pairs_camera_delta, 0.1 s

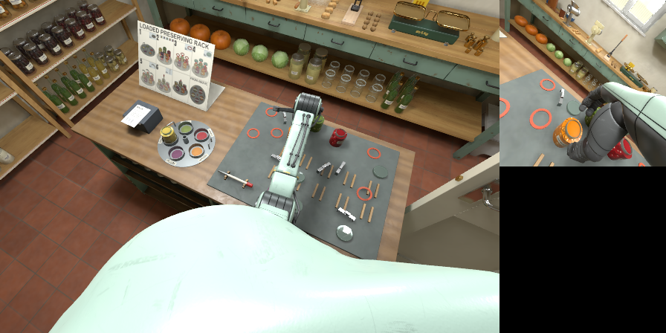R 200 -176 970, 0 50 87, 35 -81 47, 71, tips 19 11 149, 31 101 150, 8 101 150, -13 49 79. Head -17 60. Camera 869, 0 -50 -87

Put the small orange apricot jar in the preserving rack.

position x=-1 y=+4 z=+7 grip=-1 thumb thumb_x=+0 thumb_y=+2 thumb_z=+0 index index_x=+0 index_y=+0 index_z=+0 middle middle_x=+0 middle_y=+0 middle_z=+0 ring ring_x=+0 ring_y=+0 ring_z=+0
